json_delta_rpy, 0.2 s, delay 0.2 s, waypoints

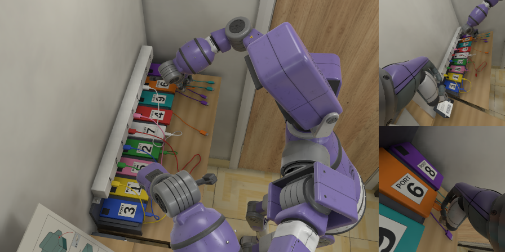R 451 -412 908, -23 3 -97, -8 -100 -1, 0, tips 14 39 107, 19 52 109, 7 44 66, -10 42 59. L 391 234 1264, 0 0 -100, -71 70 0, 5, tips 17 -32 106, 18 -62 108, 6 -43 74, -10 -41 66. Base. Camera 256 595 2078, 10 -57 -82, -98 -17 0

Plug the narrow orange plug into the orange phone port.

{"right": {"position": {"x": 5.5, "y": 1.0, "z": 1.1}, "rotation": {"roll": 0.1, "pitch": -0.4, "yaw": 0.3}, "grip": 0.08, "thumb": {"thumb_x": 4.7, "thumb_y": -7.9, "thumb_z": -0.3}, "index": {"index_x": -1.1, "index_y": 10.6, "index_z": -1.1}, "middle": {"middle_x": 0.0, "middle_y": -0.5, "middle_z": 7.5}, "ring": {"ring_x": 0.0, "ring_y": -1.5, "ring_z": 6.6}}, "left": {"position": {"x": 0.8, "y": -0.4, "z": -0.4}, "rotation": {"roll": 0.2, "pitch": 0.1, "yaw": 0.7}, "thumb": {"thumb_x": 0.5, "thumb_y": 0.1, "thumb_z": 0.8}, "middle": {"middle_x": -0.1, "middle_y": -0.2, "middle_z": -0.7}, "ring": {"ring_x": 0.0, "ring_y": 0.0, "ring_z": 0.1}}, "base": {"forward": 0.5, "left": 0.0, "turn_left": 0.0}}
